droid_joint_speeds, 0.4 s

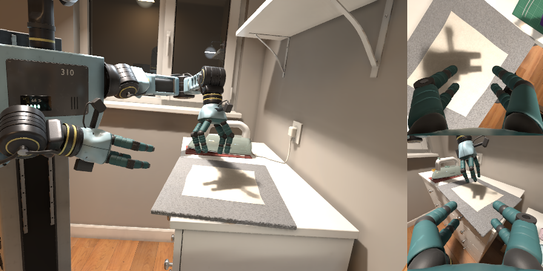R joints 29 26 -37 117 83 -58 51, 411 74 1005, 6 95 -30, 100 -4 6, 60, tips 19 -38 131, 19 38 131, -19 38 131, -19 -38 131. L joints -44 86 53 125 -87 80 -75, 416 337 978, 27 -18 -94, -31 -95 9, 59, tips 19 37 131, 19 -38 132, -19 -38 132, -19 38 132. Torso joints 659. Camera 898 -252 1182, -65 73 -21, 73 68 9

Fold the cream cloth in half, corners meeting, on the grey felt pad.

[0.54, -0.54, -0.36, -0.75, -0.10, -0.25, -0.05, 0.61, 0.000, 0.008, -0.001, 0.000, -0.019, 0.000, 0.000, -0.019, 0.000, 0.000, 0.019, 0.000, -0.06, 0.15, -0.23, -0.40, 0.28, -0.76, -0.84, 0.59, 0.000, -0.012, -0.003, 0.000, 0.018, -0.003, 0.000, 0.018, -0.003, 0.000, -0.018, -0.003, 0.000]
